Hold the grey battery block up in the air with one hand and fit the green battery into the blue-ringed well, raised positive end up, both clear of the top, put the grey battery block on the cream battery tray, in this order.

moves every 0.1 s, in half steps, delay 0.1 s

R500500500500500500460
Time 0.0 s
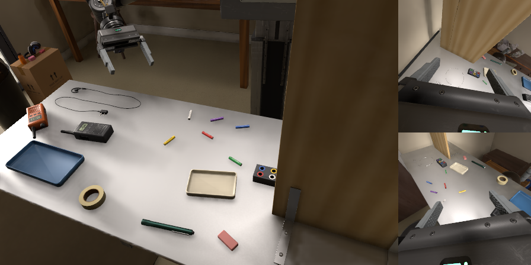C543 R437607439540552424419482445110e400591549 L572580384472558423404482522110e628488436

R506508490502500500460 L494508498502500498500
R514518476506498502460 L482522496504502496500e484520470
R527530458508498502460 L468538493506504494500e475538448
R543538441512496504460 L458554489508504492500e465552433
R561540431516496504466 L450564487508506490500e457564427
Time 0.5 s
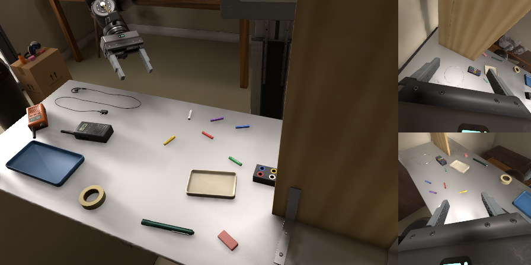C543 R442613432540557428420483442061e400597536 L566587383472562426404485523110e623494427

R573536427516494506500e518524366 L442570489510506490500e455580421
R581536429516494506500e518498372 L440572491510506490500e457592421
R585534431518494506500e518478376 L436574493512506490500e455596427
R583534433518496506500e526474378 L436576491512508490500e449582447
R585534433518496506500e534470381 L436576491510508490500
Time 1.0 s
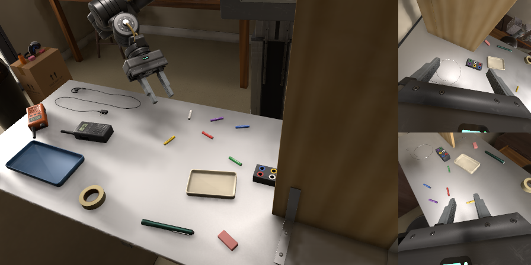C543 R463622413541569440424489436042e406597503 L550606380475571435404492527110e611516409

R587534435518496504500e542468385 L436576491510508488500
R585534437516494504500e552474391 L438574491512508488500
R585536439516494506500e562476393 L442574489512508490500
R587540439518496506500e572482397 L446574485512508492500
R581540443516496506500e576488409 L454570483510508492500
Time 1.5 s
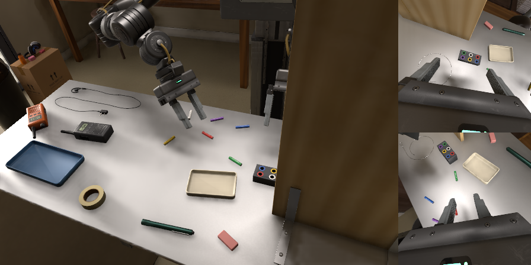C543 R483631398540578452427495431042e416592479 L536624377478579443406498533110e598528404

R571540451514496504500 L464562481508508494500
R553534465510496504500 L474548484506506496500
R536528479508498502500 L482534488504504496500
R520518490 L492520492504502498500
hold
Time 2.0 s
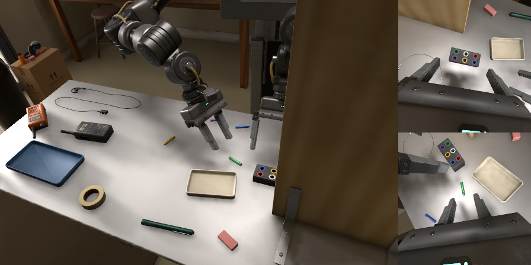C543 R498640388538584462430500429042e433590462 L528637373480584450407500537110e591540402

L500500500500500500500
hold
R500500500
R502504498500500500485 L500502498
R508514494 L498514494
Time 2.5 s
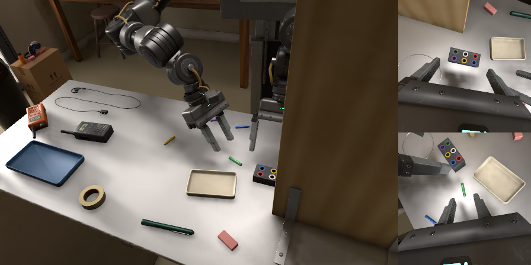C543 R498640388538584462429500429042e434590461 L528637373480584450407500538110e590541401

R514528490 L498528490
R518536486 L496536486
R516538486 L494536484e502540492
R514530488 L494530486e506540492
R510522492 L496522490e508532494
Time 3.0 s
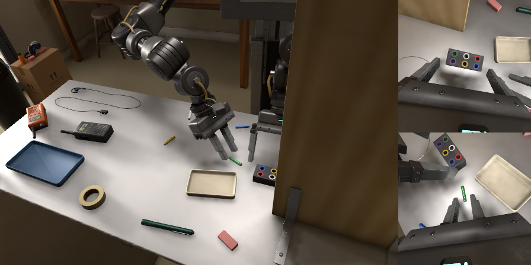C543 R502648385538584462429500429027e438594459 L527645370480584450407500537110e590547400

R504510496 L498512494
hold
R500500500
R500500500500500500473 L500498502500502500464
hold
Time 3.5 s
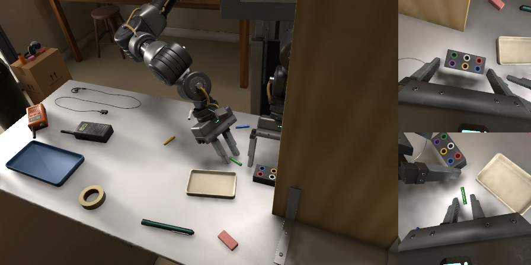C543 R502650384538584462429500429023e439595459 L527647369480584450407500538110e591551399

L500500500
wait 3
L500500500
hold
hold
R502484500504502498500
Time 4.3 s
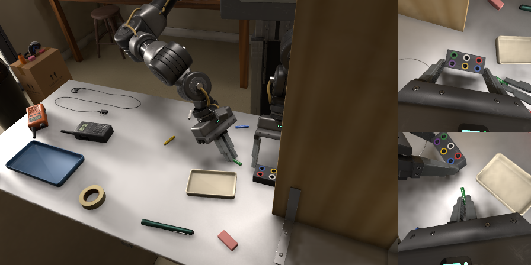C543 R502650384538584462429500429007e439595459 L527647369479584450408500538090e591551399

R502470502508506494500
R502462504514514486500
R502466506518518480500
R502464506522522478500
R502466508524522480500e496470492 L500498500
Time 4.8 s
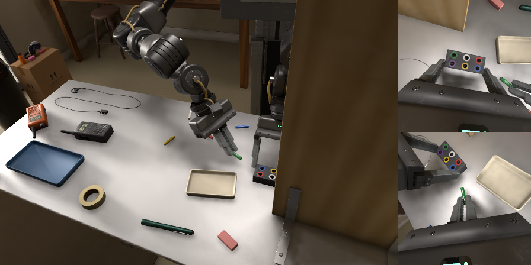C543 R503643385544584467423515438007e439592457 L527647369479584450408500538090e591551399

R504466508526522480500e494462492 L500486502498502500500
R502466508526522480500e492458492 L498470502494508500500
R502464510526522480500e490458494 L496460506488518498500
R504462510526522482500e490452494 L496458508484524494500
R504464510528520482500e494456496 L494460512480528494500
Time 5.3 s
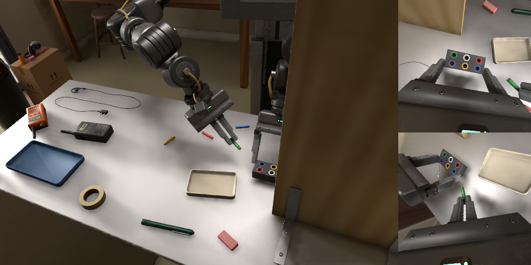C543 R503634387552582476418541461007e437581456 L526641369476582447411504546090e592546400

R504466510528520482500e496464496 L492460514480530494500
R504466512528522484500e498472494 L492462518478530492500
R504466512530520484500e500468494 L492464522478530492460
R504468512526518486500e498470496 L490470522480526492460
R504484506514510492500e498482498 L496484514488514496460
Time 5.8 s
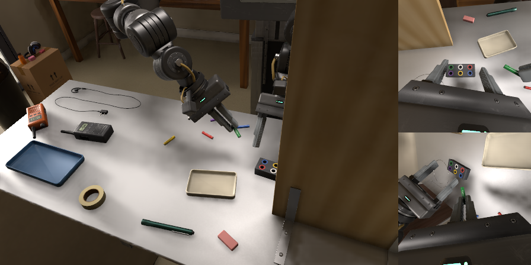C543 R504625390561578487421560489007e437572455 L524631374467573440427520565074e593538402

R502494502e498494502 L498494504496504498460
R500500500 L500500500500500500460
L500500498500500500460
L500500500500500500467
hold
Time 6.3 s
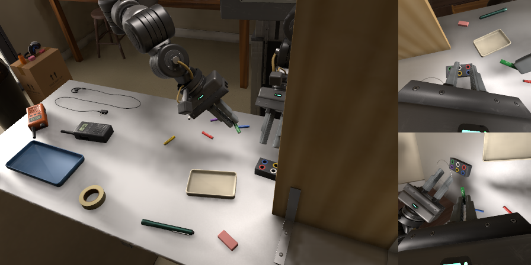C543 R505624390562578488422562494007e436572455 L524630375465571439430524567019e592538402

hold
L504504502504498502540
L506508502508494502540
L510512502512490504540
L512514504514486504540
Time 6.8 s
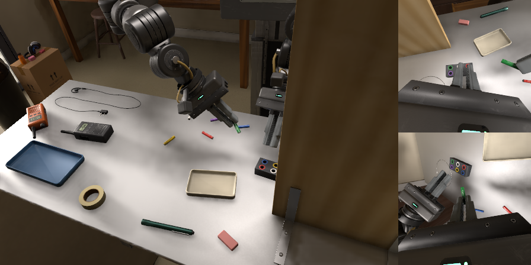C543 R505624390562578488422562494007e436572455 L524631375466573441428520566024e594539401

L514516504514486504540
L514516504516486504540
L514516502516484506540
L514516502516484506536
L514516504516484504500
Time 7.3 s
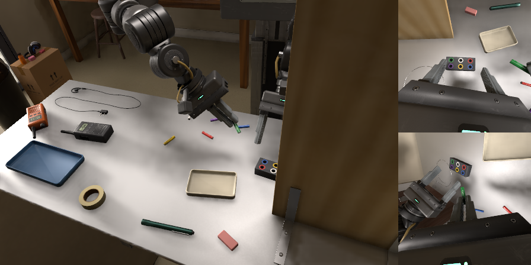C543 R505624390562578488422562494007e436572455 L528635376470579447419508558096e597542400

L514516504514486502500
L510512504512488502500
L508512500508490502500
L502524494506494502500
L494538488
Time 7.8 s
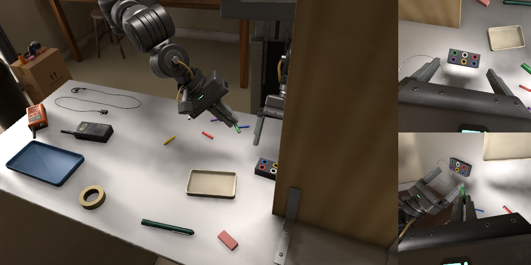C543 R505624390562578488422562494007e436572455 L530639376473584452413501549110e598543399

L490540484
L490534484
L494520490
hold
hold
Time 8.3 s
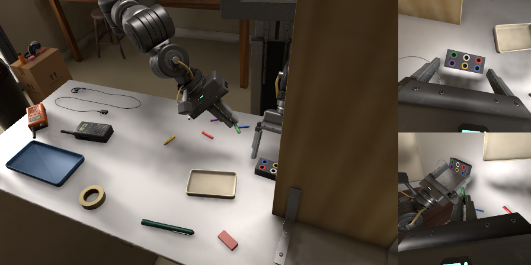C543 R505624390562578488422562494007e436572455 L529647373474584453413499548110e597551398

L502498500498500500464
hold
hold
hold
hold
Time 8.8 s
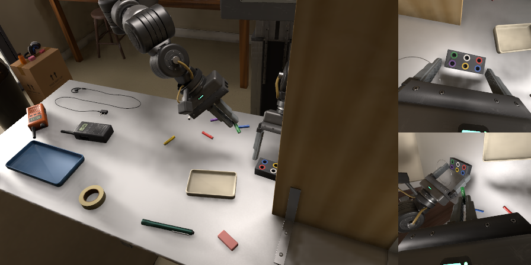C543 R505624390562578488422562494007e436572455 L529647373473584452413500548090e597551398

hold
hold
hold
R500494502504504498500 L498484502498504498500e496480504
R500490502510506496500 L498468502494508498500
R502484504514508494500e504484498 L494456504486518496500
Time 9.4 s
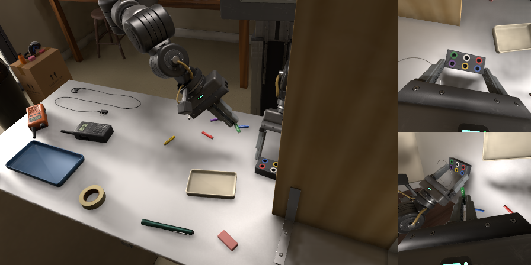C543 R505623390562577489422562496007e436572455 L529645373473583452413501550090e596550399

R504482504516510492500e502480496 L492456508480526496500
R506482504518512492500e504486496 L492454510476528494500
R506482506520512492500e506490494 L490456512474528494500e506482502
R508482508522512492500e506486496 L486458516474530492500e508490500
R510482508522512492500e504482496 L484460520474528492500e500488502
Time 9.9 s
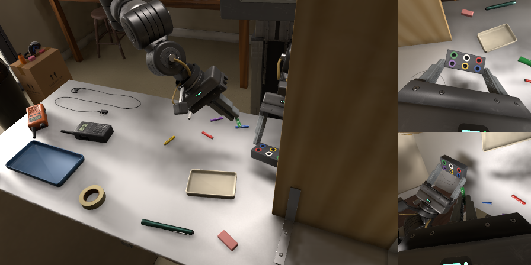C543 R506618392567574495427567516007e438567453 L526633376465574443429519568090e598542400

R514486510520512494500 L484460524472528492500
R514486512520510494500 L482464526472526490500
R516490512520510494500e508496496 L480466528472526490500
R516494512522512492500e502494498 L480468528472524490500
R516498512522512494500 L484474528474520490500
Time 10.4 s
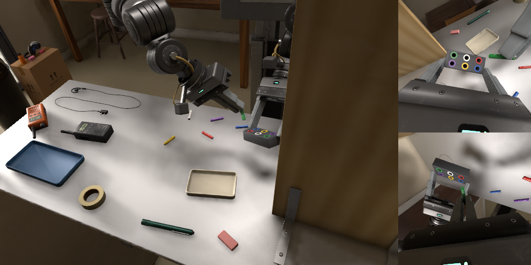C543 R509616394570571501433566534007e439566452 L522624382457564436448540575090e594537402

R516500512520510494500 L486480524478516492500
R516500510520510494500 L490490514486510496500
R516502508518508496500 L496496504
R514506504514506498500
R512508504510504498500
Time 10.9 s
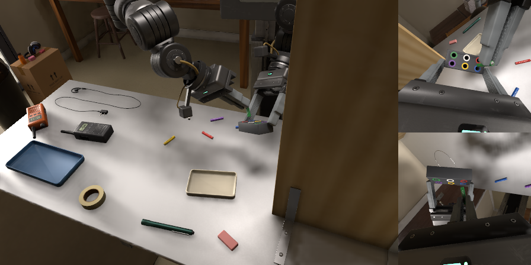C543 R513616397574567507439561551007e441567452 L519621385453557433457552574090e587534404

hold
R502502502
hold
R500500500
hold
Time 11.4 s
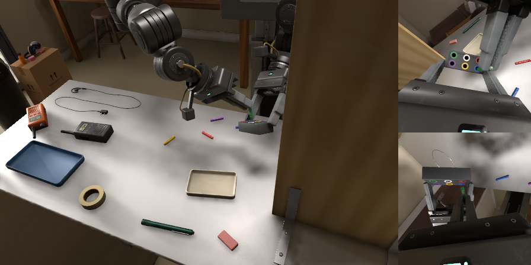C543 R514617397574566508441560554007e442568451 L519621385453557433457552574090e587534404

hold
hold
R500502496502500500500
R500504492504502502500
R500506492e508488496
R500506496e500490498
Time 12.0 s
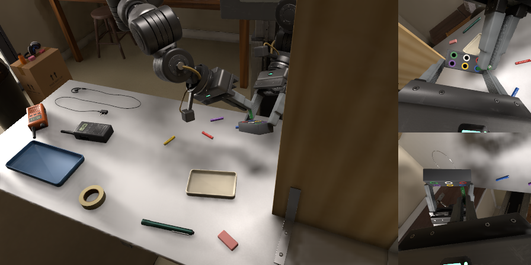C543 R514617396574566509441559555007e443568450 L519621385454557433457552574090e587534404

R500504498502502502500e502492498
R500502500506502504500e510488494
R500500498510504508500
R502498498512506510500
R504500496514506510500e526476486
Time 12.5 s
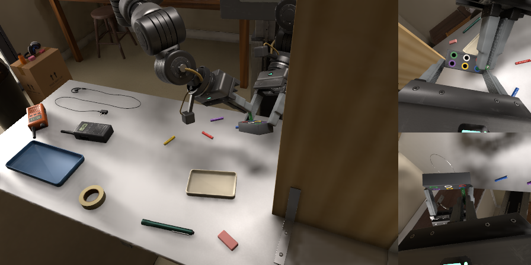C543 R514618396572568510440555558007e446564449 L519621385454557433457552574090e587534404

R504502496514506510500
R502504494
R500506492504502504500
R500512492
R500514492
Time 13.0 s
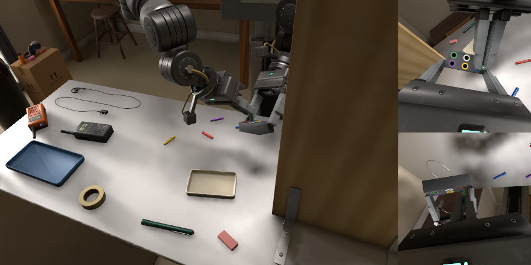C543 R515619394568572514439545565007e452560446 L519621385453557433457552574090e587534404

R500512492
R500508494
hold
hold
R500500500
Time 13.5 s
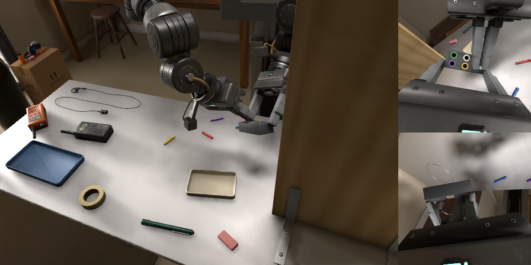C543 R515621392568572514439545565007e455561445 L519621385453557433457552574090e587534404

hold
hold
R500500500500500500510
R500500500500500500508
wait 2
R492494500
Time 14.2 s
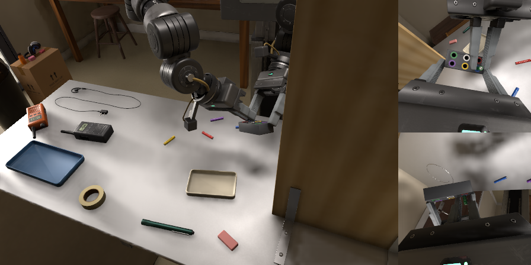C543 R515622392568572514439544565015e455561445 L519621385453557433457552574090e587534404

R474484500
R452474505
R434468515e450462521
R420466527500500498535 L492502500504496502500
R411464537 L480508500512490504500
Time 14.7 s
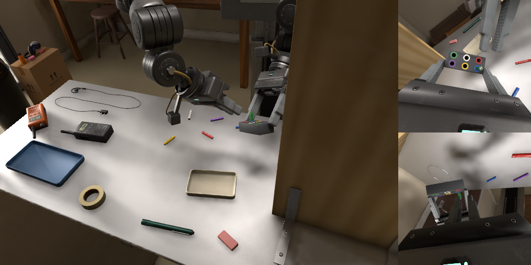C543 R502615395568572514439545565015e446554449 L519621385454558433456551574090e586534404

R407468542500500500500 L468514495518482506500
R407468546e429460553 L460514485522476510500
R411472549 L456514477524474510500
R419472547 L456512475524474510500
R431478541 L458514475524472510500
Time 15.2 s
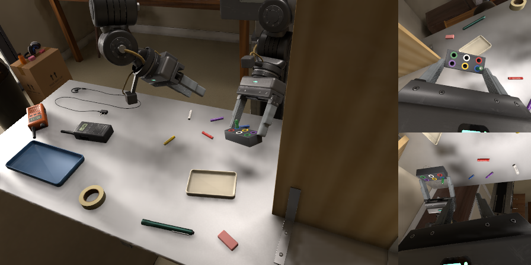C543 R479607406568572513439545565050e429546462 L509625381462567437438533571090e580539405

R445482533e469474534 L458516473524470512500
R464490523e482478524 L458518473522470510500
R484494510e492486512 L460518473522470510500
L460520475522470508500
L462520471520468508500
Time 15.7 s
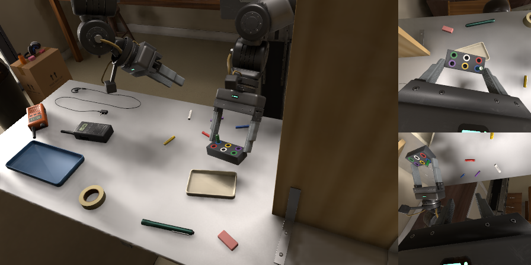C543 R470605411568572514439545565050e424542467 L499629375471576442420514558090e573545407

L464524473518468508500
L464528475516468508500
L470532480514472506500
L480532486510480504500
L488524490504490502500
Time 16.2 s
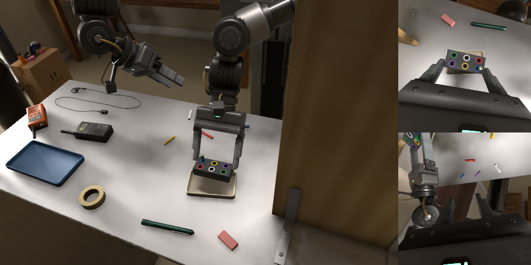C543 R470605411568572514439545565050e424542467 L490638368482584448406501535090e559557413

L496510496502496502500
hold
hold
hold
L500514498498500500500
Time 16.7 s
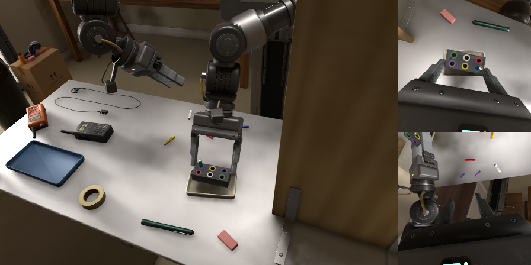C543 R471605411568572514439545565050e424542467 L489639367482584449406500533090e558558413

L500530498
L500536500
L500528500
L500514500
L500504502
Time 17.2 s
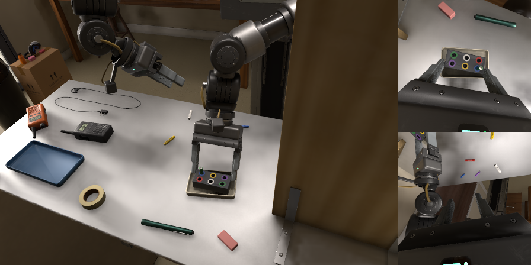C543 R471605411568572514439545565050e424542467 L489646367482584448406500533090e557563414

L500500502
hold
hold
L500500500500500500512
hold
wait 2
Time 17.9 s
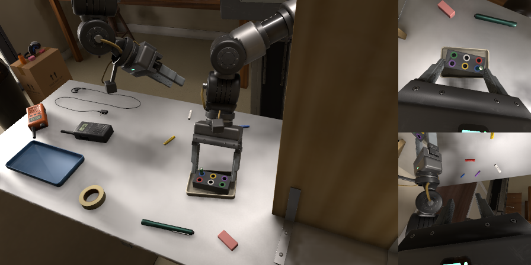C543 R471605411568572514439545565050e424542467 L489646367482584448406500533102e557563414

L500490502
L502474502
L504454506500500500509
L506438510
L506428516e510442498
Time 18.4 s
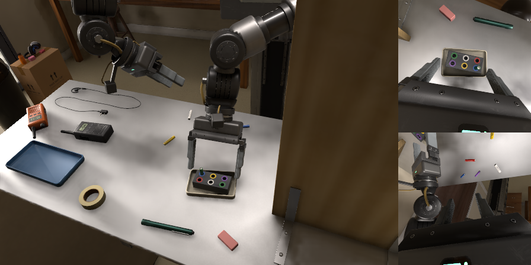C543 R471605411568572514439545565050e424542467 L489641368482584448406500533110e558560413

L508424522e510438500
L508432524
L508446520
L506464514
L502482506
